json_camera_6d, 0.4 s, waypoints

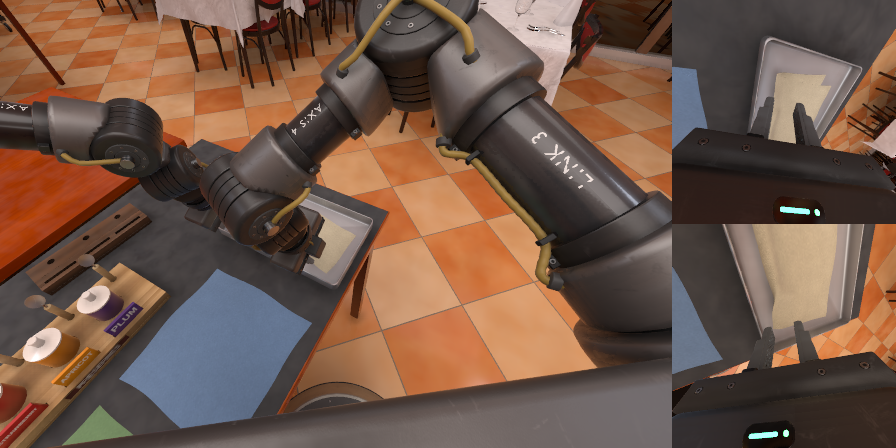R -50 57 583, 17 30 94, 39 -89 21, 28. L -225 -17 640, 18 30 94, 40 -89 21, 28. Base. Head -7 53. Camera 586, 0 -61 -80
{"right": {"position": [-0.050, 0.057, 0.583], "rotation": [-0.902, -0.335, 0.272, 0.395, -0.895, 0.208], "gripper": 0.028}, "left": {"position": [-0.225, -0.017, 0.640], "rotation": [-0.899, -0.335, 0.280, 0.399, -0.891, 0.214], "gripper": 0.028}, "base": [0.000, 0.000, 0.000], "head": [-0.121, 0.919]}

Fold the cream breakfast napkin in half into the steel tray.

{"right": {"position": [-0.044, 0.052, 0.580], "rotation": [-0.906, -0.326, 0.270, 0.390, -0.891, 0.233], "gripper": 0.028}, "left": {"position": [-0.221, -0.023, 0.643], "rotation": [-0.929, -0.277, 0.246, 0.337, -0.909, 0.246], "gripper": 0.028}, "base": [0.000, 0.000, 0.000], "head": [-0.122, 0.919]}
